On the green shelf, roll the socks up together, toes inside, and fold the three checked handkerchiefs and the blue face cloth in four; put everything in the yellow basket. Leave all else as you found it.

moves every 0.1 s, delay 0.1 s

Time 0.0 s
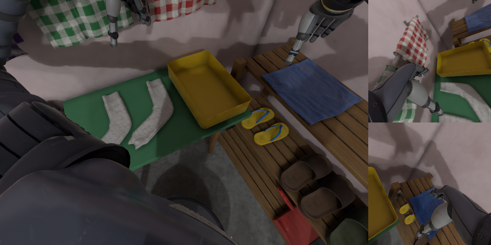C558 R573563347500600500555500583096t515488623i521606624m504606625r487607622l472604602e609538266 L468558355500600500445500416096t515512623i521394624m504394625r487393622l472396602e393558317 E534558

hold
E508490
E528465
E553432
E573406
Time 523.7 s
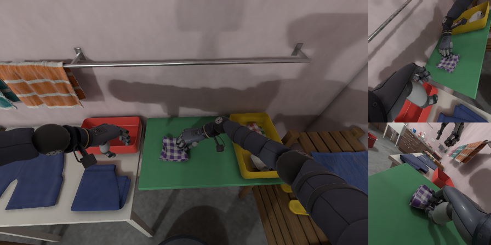C550 R502672354469595498405469494002t516543621i521558624m504560624r488557622l473559609e576602298 L445627327505600507441509420043t515482624i521424625m504424625r487424622l472421609e368550261 E500550

R500502499t501507498
hold
hold
Ri500493498m500497499r500499500l500499500
hold
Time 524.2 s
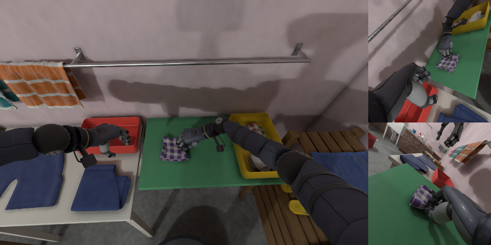C550 R502672354469595498405469494001t515543622i521558624m504559624r488555622l473557609e576602298 L445627327505600507441509420043t515482624i521424625m504424625r487424622l472421609e368550261 E500550

Rt501507497
Ri500492498
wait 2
Rt501508497r500499500l499499500
hold
R500500500
R500495499m500497500
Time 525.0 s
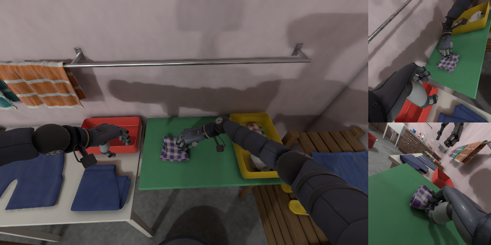C550 R502672354469595498405469494000t515543621i521557625m504558624r488555622l472557609e576602298 L445627327505600507441509420043t515482624i521424625m504424625r487424622l472421609e368550261 E500550

R500488499
R499482499501500500500t501509497
R500478499i499493498r500499500l500499500
R500476499i499492498m501497499
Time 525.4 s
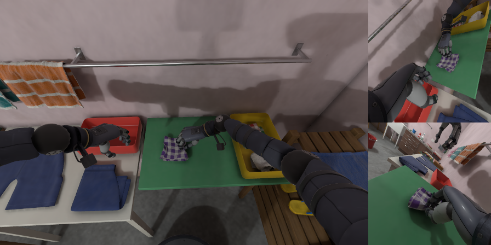C550 R502667353469595498405469494000t515543622i521557625m504557624r488554622l472556609e580601298 L445627327505600507441509420043t515482624i521424625m504424625r487424622l472421609e368550261 E500550

R502474500500502500500t501510497
R503472500500504500500r500499500l500499500e521487501
R505470500500506500500i500491497m500496499
R507468500500507500500t502511496r500498500l500498500
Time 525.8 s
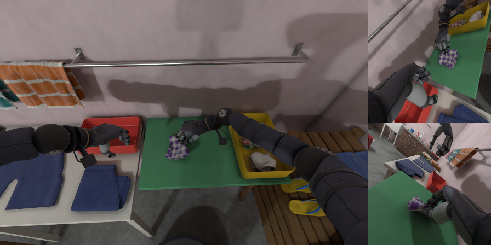C550 R503655353470595500405470497000t515543622i520557625m504557625r488553622l472555609e588596298 L445627327505600507441509420043t515482624i521424625m504424625r487424622l472421609e368550261 E500550

R509469499500508501500
R510470500500507501500i500490496
R513473501499508500500t501512495m500496498
R517476502499512499500e525480495
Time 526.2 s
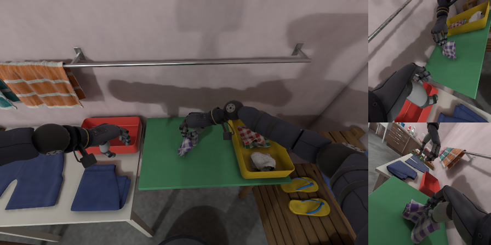C550 R506642353469595503405469508000t516543623i521557625m504557625r488551622l472553609e598590297 L445627327505600507441509420043t515482624i521424625m504424625r487424622l472421609e368550261 E500550

R522480502499514499500
R526483502499515499500
R527484502499515498500
R527484503499515498500
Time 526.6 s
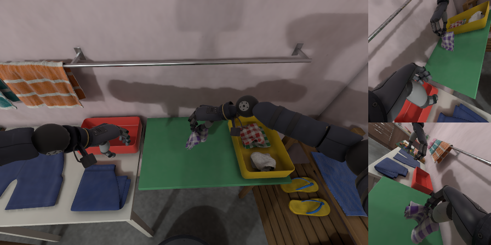C550 R516632355472596508408471527000t516543622i522556625m504555624r488551622l472553609e610582294 L445627327505600507441509420043t515482624i521424625m504424625r487424622l472421609e368550261 E500550

R527485503499515499500
R528485503499515499500
R528485504499515498500
R528487504499516498500
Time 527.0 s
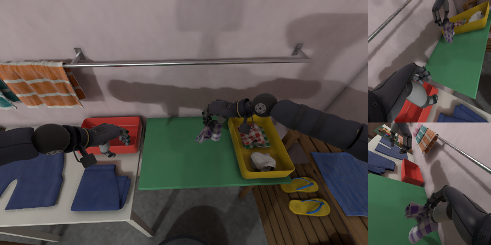C550 R528625356477596513417473548000t516543622i522556625m504555624r488551622l472553609e619574288 L445627327505600507441509420043t515482624i521424625m504424625r487424622l472421609e368550261 E500550

R528489505500516499500
R529492507501515500500
R530495508501515501500e512493485
R532497509502515501500
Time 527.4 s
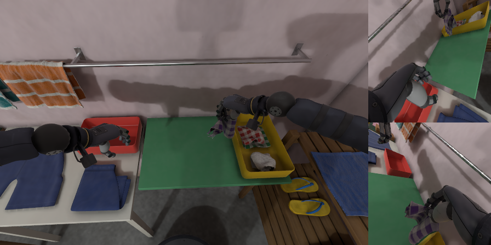C550 R541620359482597518430474567000t516543622i522556625m504555624r488551622l472553609e626571281 L445627327505600507441509420043t515482624i521424625m504424625r487424622l472421609e368550261 E500550

R532499510503515501500
R531500511503515502500
R531500511503515502500
R532501511503515501500
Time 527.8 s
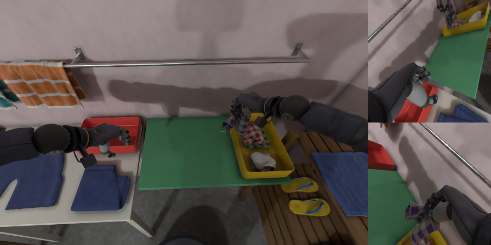C550 R555620364484595526448470580000t516543622i522556625m504555624r488551622l472553609e630570275 L445627327505600507441509420043t515482624i521424625m504424625r487424622l472421609e368550261 E500550

R531501511503515501500
R531500511503515501500
R529501512503515502500
R526503514503514502500t501511496
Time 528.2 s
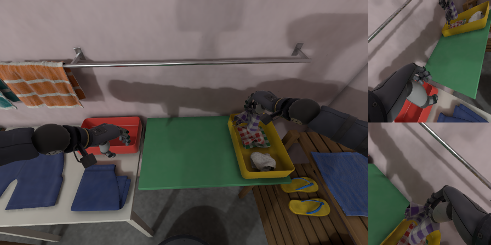C550 R569620370489594533468465588000t516543622i522556625m504555624r488551622l472553609e632572270 L445627327505600507441509420043t515482624i521424625m504424625r487424622l472421609e368550261 E500550

R522505516503511501500
R517506518504508500500
R514508520505506500500
R512509522505505500500
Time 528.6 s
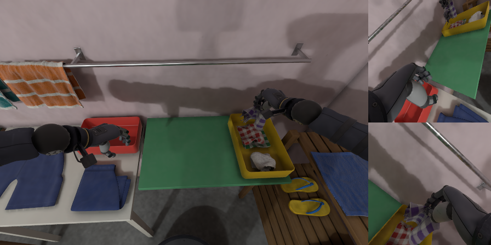C550 R580622377493592539484460590000t516543622i522557625m504555624r488551622l472553609e631576269 L445627327505600507441509420043t515482624i521424625m504424625r487424622l472421609e368550261 E500550

R512509522505505500500
R511508523506505501500
R510508520505504501500e490512508
R507507515503503500500e492508507
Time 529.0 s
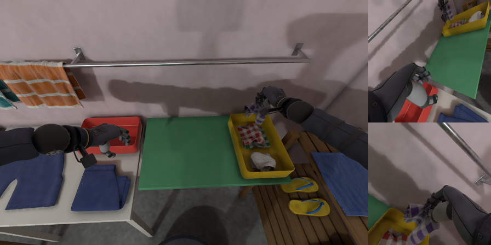C550 R585625387496588547492453588000t516544623i522557625m504555624r488551622l472553609e626582273 L445627327505600507441509420043t515482624i521424625m504424625r487424622l472421609e368550261 E500550

R504503509502502500500e494506504
R502501503501501500500e498503500
R501500500e500501500
Re500501500
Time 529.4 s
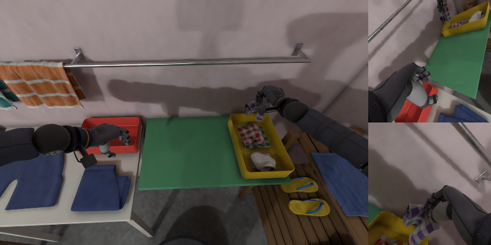C550 R587628392497587549494450587000t516544623i522557625m504555624r488551622l472553609e624585275 L445627327505600507441509420043t515482624i521424625m504424625r487424622l472421609e368550261 E500550

hold
hold
hold
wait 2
R500497502503500500500
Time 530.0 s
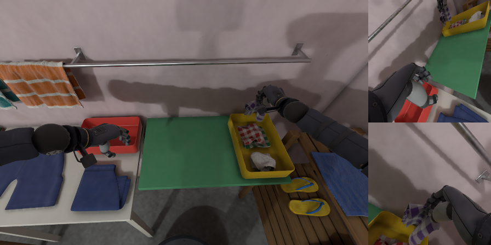C550 R587627392497587550494450587000t516544623i522557625m504555624r488551622l472553609e624585275 L445627327505600507441509420043t515482624i521424625m504424625r487424622l472421609e368550261 E500550

R499495505506500500500
R498493508509500500500
R498491511512501501500
R499493512512501501500
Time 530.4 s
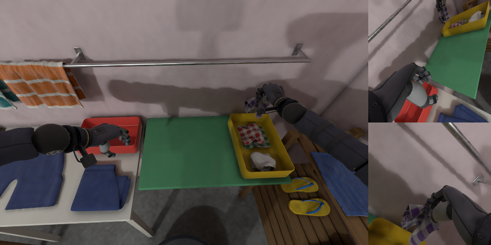C550 R587624395497581559495441581000t516544623i522557625m504555624r488551622l472553609e622589274 L445627327505600507441509420043t515482624i521424625m504424625r487424622l472421609e368550261 E500550

R499495512512500501500
R499497513512500501500
R499501514511500500500
R499504513510500500500
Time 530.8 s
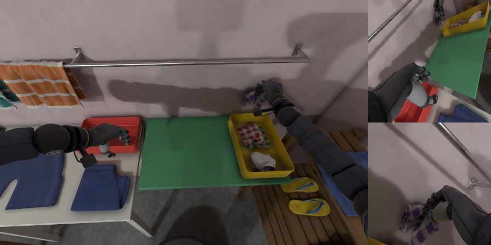C550 R586622401496569572496428569000t516544623i522557625m504555624r488551622l472553609e613601273 L445627327505600507441509420043t515482624i521424625m504424625r487424622l472421609e368550261 E500550

R499508511509500500500
R500512507
R500514504502501500500
R500514502
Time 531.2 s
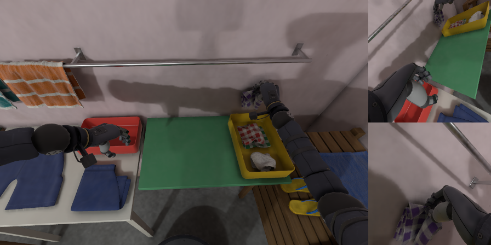C550 R586626406496562579496421562000t516544623i522557625m504555624r488551622l472553609e599612274 L445627327505600507441509420043t515482624i521424625m504424625r487424622l472421609e368550261 E500550

R500516500
R500516500
R500516500
R500513500
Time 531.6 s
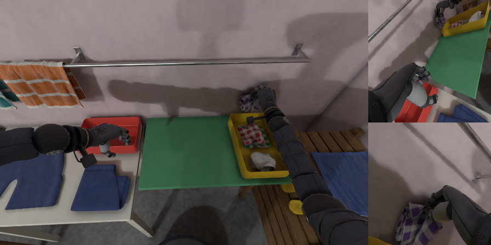C550 R586633406496561579496421561000t516544623i522557625m504555624r488551622l472553609e591616275 L445627327505600507441509420043t515482624i521424625m504424625r487424622l472421609e368550261 E500550

R499509500
R500505500
hold
hold
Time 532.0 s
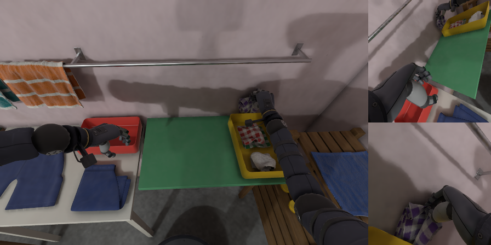C550 R586637406496561579497421561000t516544623i522557625m504555624r488551622l472553609e587617275 L445627327505600507441509420043t515482624i521424625m504424625r487424622l472421609e368550261 E500550

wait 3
R500502499499500500500
R500505498
R500508496499500500500
R500511495498499500500
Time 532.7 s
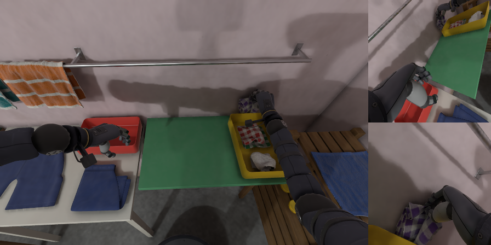C550 R586638406496562578496421562000t516544623i522557625m504555624r488551622l472553609e587617275 L445627327505600507441509420043t515482624i521424625m504424625r487424622l472421609e368550261 E500550

R500511494497499500500
R501511494
R500510493498500500500
R499509491497500500500
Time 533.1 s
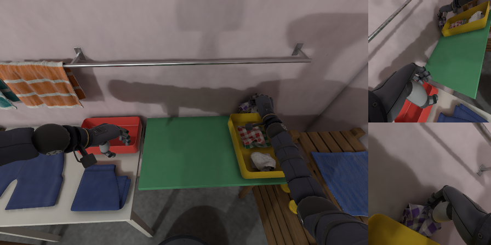C550 R586643403495564576496423564000t516544623i522557625m504555624r488551622l472553609e588618273 L445627327505600507441509420043t515482624i521424625m504424625r487424622l472421609e368550261 E500550

R500507490497500500500
R501507490497500500500
R501506490497500500500
R501506489498500500500
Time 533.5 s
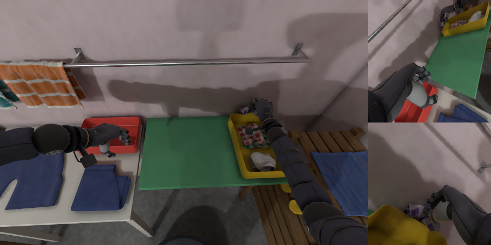C550 R586646399495568573496426568000t516544623i522557625m504555624r488551622l472553609e591618270 L445627327505600507441509420043t515482624i521424625m504424625r487424622l472421609e368550261 E500550

R501506489498500500500
R500504489497500500500
R501504488497500500500
R501504488497500500500
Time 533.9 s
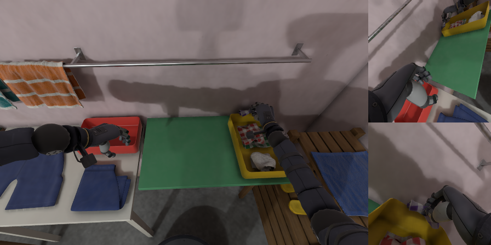C550 R586649394496571571496429570000t516544623i522557625m504555624r488551622l472553609e596618265 L445627327505600507441509420043t515482624i521424625m504424625r487424622l472421609e368550261 E500550

R501504488497500500500
R500504488497500500500
R500504490
R500502493499499500500
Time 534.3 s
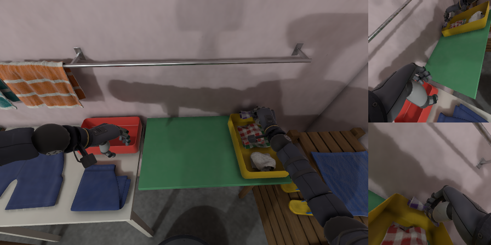C550 R587651389496574567496432574000t516544623i522557625m504555624r488551622l472553609e601617261 L445627327505600507441509420043t515482624i521424625m504424625r487424622l472421609e368550261 E500550

hold
hold
hold
hold
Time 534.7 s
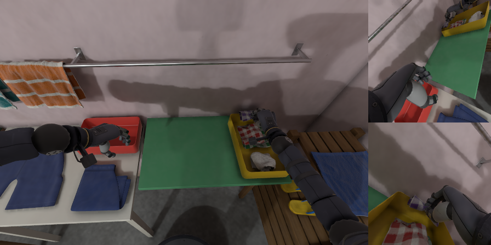C550 R587652387495574567495433574000t516544623i522556625m504555624r488551622l472553609e602617260 L445627327505600507441509420043t515482624i521424625m504424625r487424622l472421609e368550261 E500550

hold
hold
hold
hold
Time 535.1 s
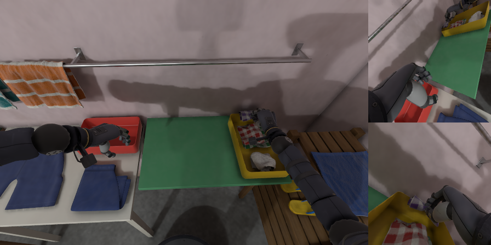C550 R587652387495574567495433574000t516544623i522556625m504555624r488551622l472553609e602617260 L445627327505600507441509420043t515482624i521424625m504424625r487424622l472421609e368550261 E500550

hold
hold
hold
hold
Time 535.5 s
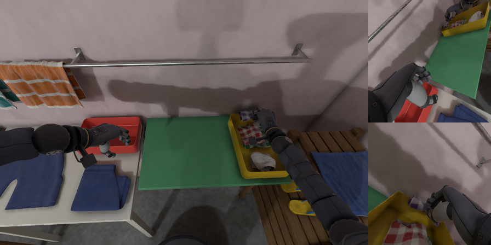C550 R587652387495574567495433574000t516544623i522557625m504555624r488551622l472553609e602617260 L445627327505600507441509420043t515482624i521424625m504424625r487424622l472421609e368550261 E500550

hold
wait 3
R500501497499501500500
R500503494498501500500
R501504490497500500500
